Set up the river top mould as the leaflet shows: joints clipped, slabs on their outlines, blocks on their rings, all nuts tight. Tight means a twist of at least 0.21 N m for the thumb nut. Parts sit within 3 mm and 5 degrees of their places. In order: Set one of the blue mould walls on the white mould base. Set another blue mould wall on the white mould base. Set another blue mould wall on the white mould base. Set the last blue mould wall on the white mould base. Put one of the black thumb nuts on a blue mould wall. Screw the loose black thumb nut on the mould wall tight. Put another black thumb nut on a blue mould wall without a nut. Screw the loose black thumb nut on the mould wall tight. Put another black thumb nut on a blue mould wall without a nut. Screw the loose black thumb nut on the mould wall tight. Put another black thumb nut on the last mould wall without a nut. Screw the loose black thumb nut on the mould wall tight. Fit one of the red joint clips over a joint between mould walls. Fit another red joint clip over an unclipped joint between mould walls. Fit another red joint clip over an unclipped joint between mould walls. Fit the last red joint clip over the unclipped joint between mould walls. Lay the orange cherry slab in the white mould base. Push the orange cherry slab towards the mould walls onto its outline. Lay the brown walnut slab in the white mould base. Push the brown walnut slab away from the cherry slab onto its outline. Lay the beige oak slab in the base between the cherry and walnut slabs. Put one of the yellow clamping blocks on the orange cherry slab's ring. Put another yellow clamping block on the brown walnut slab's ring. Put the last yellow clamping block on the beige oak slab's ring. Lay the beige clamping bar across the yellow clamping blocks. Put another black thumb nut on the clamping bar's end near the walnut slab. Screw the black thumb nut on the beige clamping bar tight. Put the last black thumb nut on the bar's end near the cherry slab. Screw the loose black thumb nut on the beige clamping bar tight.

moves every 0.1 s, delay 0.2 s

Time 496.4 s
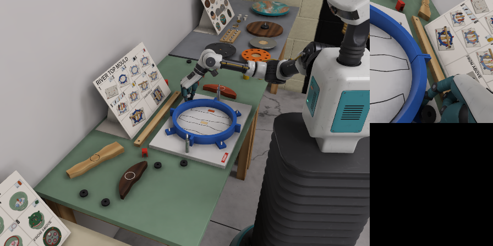C538 R503727594500600500407501462005t498533625i531561626m506545569r490542562l479541556e601685582

Rt511507500
Rt511507499i494491497
Rt512508498i494491496
Rt512508497i493490496
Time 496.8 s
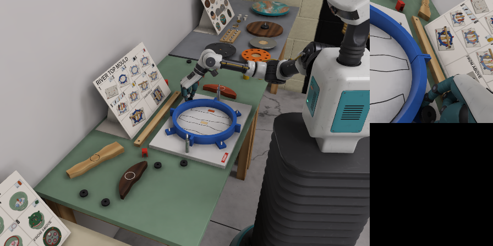C538 R503727594500600500407500462005t502533625i528561626m506545569r490542562l479541556e601685582

Rt513509497i493490496
Rt513511497i494489496
Rt512513497i495488496
Rt510514496i496487496
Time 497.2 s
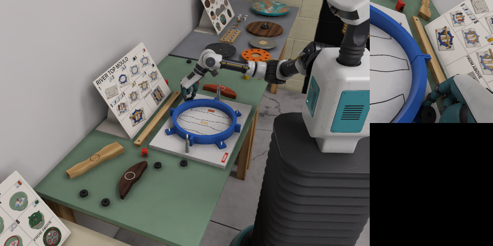C538 R503727594500600500407500462011t507528625i522564626m506545569r490542562l479541556e601685582

Rt505500499i496500499
Rt503498499i498502499
Rt502496500i500504500
Rt498498500i503502500
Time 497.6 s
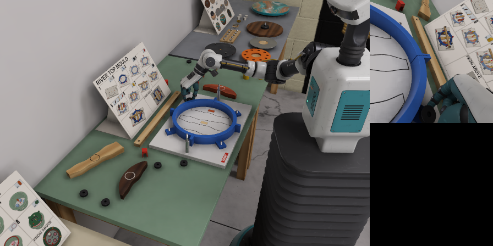C538 R503727594500600500407500462015t514525624i515567626m506545570r490542562l479541556e601685582

Rt491500500i509500500
Rt485505500i513496500
Rt486508500i514493500
Rt492509500i508492500
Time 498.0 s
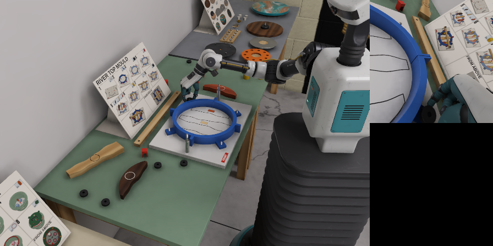C538 R503727594500600500407500462018t509524625i521569626m506545569r490542562l479541556e601685582

Rt501510500i500490499
Rt509512499i494488497
Rt510512498i492487496
Rt511508499i493490497
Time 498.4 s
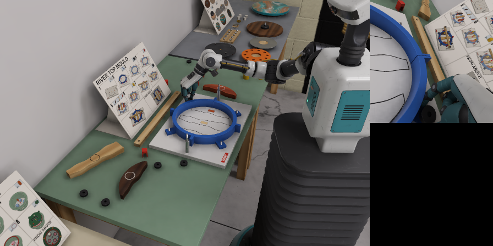C538 R503727594500600500407501462004t499533625i531560626m506545569r490542562l479541556e601685582

Rt512507499
Ri494490496
Rt513509498i494490496
Rt513510497i493489495
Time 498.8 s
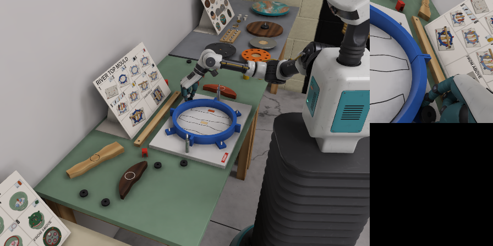C538 R503727594500600500407500462007t502532625i527562626m506545569r490542562l479541556e601685582

Rt513510497i493489496
Rt512512497i494488496
Rt510513496i495487496
Rt508514496
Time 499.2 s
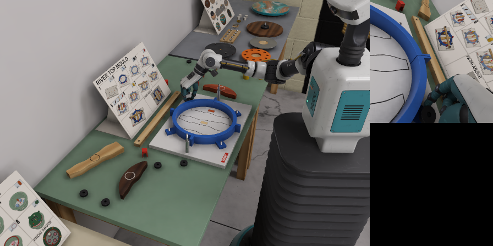C538 R503727594500600500407500462012t510528625i520565626m506545569r490542562l479541556e601685582

Rt502498499i498501499
Rt500496500i500504500
Rt498496500i501504500
Rt493498500i506501500
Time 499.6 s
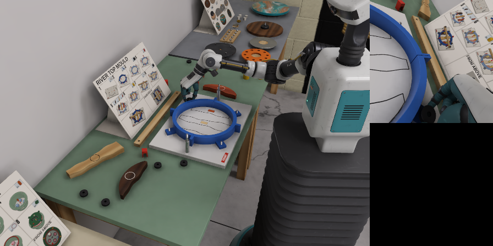C538 R503727594500600500407500462014t515526625i515567626m507545570r490542562l479541556e601685582

Rt487502500i512497500
Rt485507500i515493500
Rt490509500i511492500
Rt498510499i503492499
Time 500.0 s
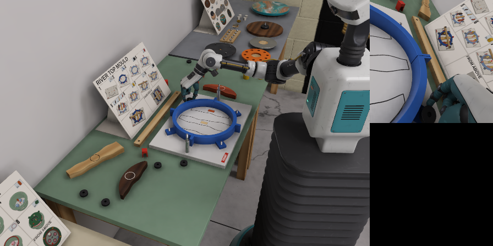C538 R503727594500600500407501462016t505525625i524568626m506545569r490542562l479541556e601685582

Rt506512499i495489498
Rt510512499i493487497
Rt511507500i494490497
Ri494491497
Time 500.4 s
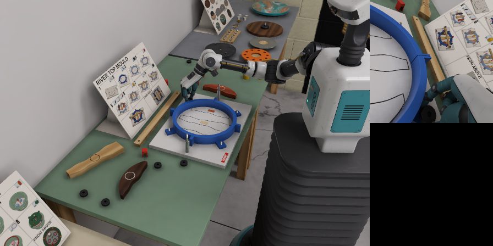C538 R503727594500600500407501462002t500535624i530560626m506545569r490542562l479541556e601685582

Rt512507499i494491496
Rt511508498i493491496
Rt512509497i493490496
Rt512510497i493490496
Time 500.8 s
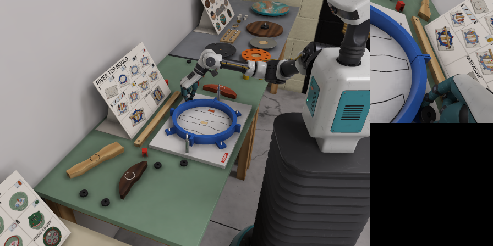C538 R503727594500600500407500462006t504532625i526562626m506545569r490542562l479541556e601685582

Rt511511497i494489496
Rt511512496
Rt509513496i497487496
Rt503499499i497501499
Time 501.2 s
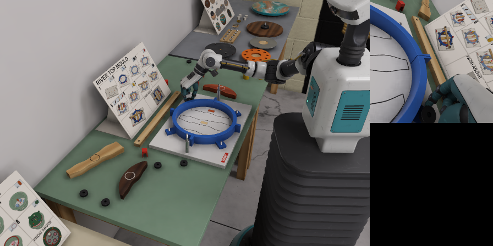C538 R503727594500600500407500462011t511528625i518565626m506545569r490542562l479541556e601685582

Rt501496500i498504500
Rt500496500i500504500
Rt496498500i504503500
Rt490501500i510499500
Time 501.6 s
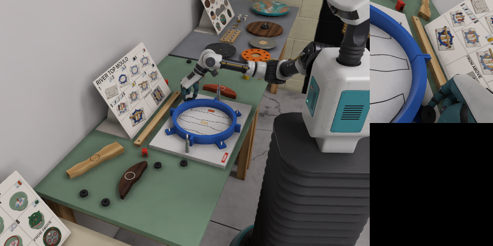C538 R503727594500600500407500462017t515525625i515568626m507545570r490542562l479541556e601685582

Rt485505500i514495500
Rt486508500i513493500
Rt494509499i507492499
Rt503511499i498490498
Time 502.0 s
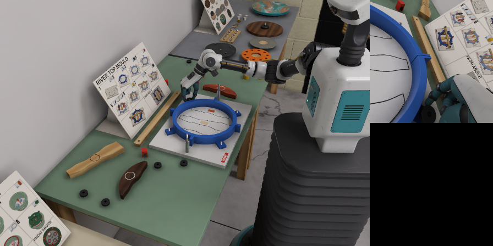C538 R503727594500600500407501462012t500527625i529565626m506545570r490542562l479541556e601685582

Rt509513499i493487497
Rt511508500
Rt511507500
Rt511507499i494491497
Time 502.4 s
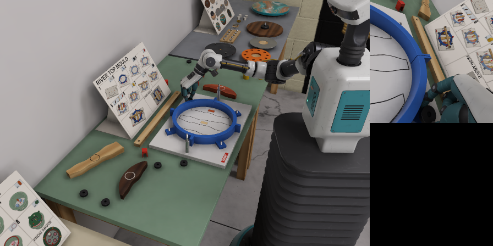C538 R503727594500600500407500462002t500535625i529560626m506545570r490542562l479541556e601685582

Rt511507498i493491496
Rt512508498i493491496
Rt513509497i494490496
Rt513511497i494489496
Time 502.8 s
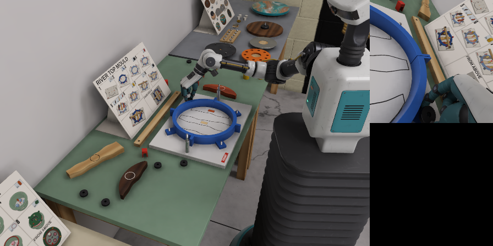C538 R503727594500600500407500462007t503531625i526562626m506545570r490542562l479541556e601685582

Rt512512496i494489496
Rt511513496
Rt505500500i496500500
Rt502498500i498502500
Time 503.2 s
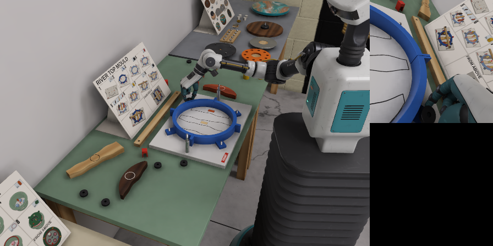C538 R503727594500600500407500462012t511527625i518565626m506545570r490542562l479541556e601685582

Rt501496500i499504500
Rt499497499i502503499
Rt493499500i508501500
Rt487504500i513497500
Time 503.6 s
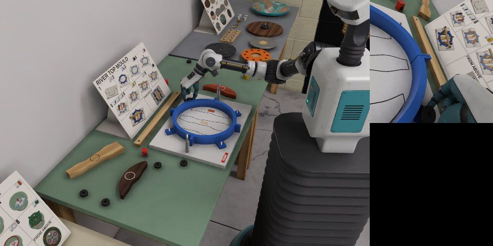C538 R503727594500600500407501462018t514524625i515569626m506545570r490542562l479541556e601685582

Rt485508500i514493500
Rt490509500i509492500
Rt499510500i501491499
Rt507512499i494488497
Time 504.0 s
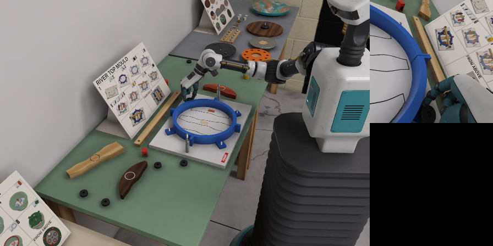C538 R503727594500600500407501462011t500528625i530565626m506545570r490542562l479541556e601685582

Rt511513498i493487496
Rt511508499i494490497
Rt511507499
Rt511507499i493491497
